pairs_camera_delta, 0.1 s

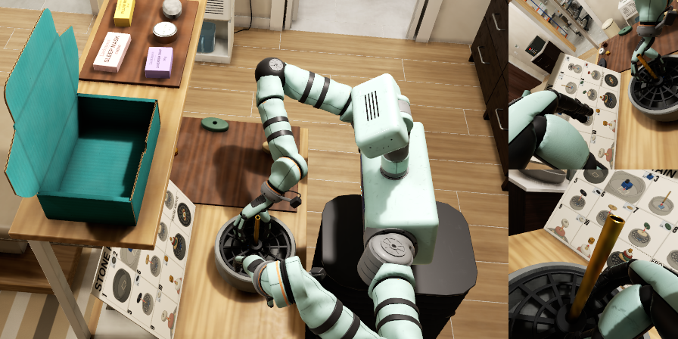R 0 173 1471, 3 90 44, -99 10 -13, 49, tips 13 9 104, 20 68 105, 5 74 106. L 3 233 1143, -5 63 78, 59 65 -49, 81, tips 13 10 103, 18 -89 104, 3 -90 105. Base. Camera 1345, 4 -63 -78

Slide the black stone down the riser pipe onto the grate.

R: position x=-8 y=-41 z=+3 rotation rx=+0.0 ry=+0.0 rz=-0.1 grip=+5 thumb thumb_x=+0 thumb_y=-6 thumb_z=+0 index index_x=-1 index_y=+7 index_z=+0 middle middle_x=+0 middle_y=+2 middle_z=-1 | L: position x=+1 y=-1 z=+0 rotation rx=-0.1 ry=+0.0 rz=+0.0 | base forward=+0 left=+0 turn_left=+0.0
